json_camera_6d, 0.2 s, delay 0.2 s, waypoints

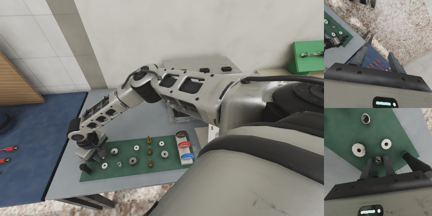R -273 213 576, 1 68 73, -39 67 -63, 30. L -432 190 73, 0 68 74, -75 48 -45, 61. Base. Head -42 47. Camera 1342, 0 -68 -73
{"right": {"position": [-0.273, 0.213, 0.576], "rotation": [0.921, 0.282, -0.270, -0.391, 0.674, -0.627], "gripper": 0.030}, "left": {"position": [-0.432, 0.190, 0.073], "rotation": [0.662, 0.553, -0.506, -0.750, 0.485, -0.450], "gripper": 0.061}, "base": [0.000, 0.000, 0.000], "head": [-0.726, 0.821]}

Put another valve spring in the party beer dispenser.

{"right": {"position": [-0.273, 0.213, 0.577], "rotation": [0.920, 0.284, -0.269, -0.391, 0.674, -0.627], "gripper": 0.000}, "left": {"position": [-0.432, 0.190, 0.073], "rotation": [0.664, 0.557, -0.500, -0.748, 0.487, -0.451], "gripper": 0.061}, "base": [0.000, 0.000, 0.000], "head": [-0.723, 0.821]}
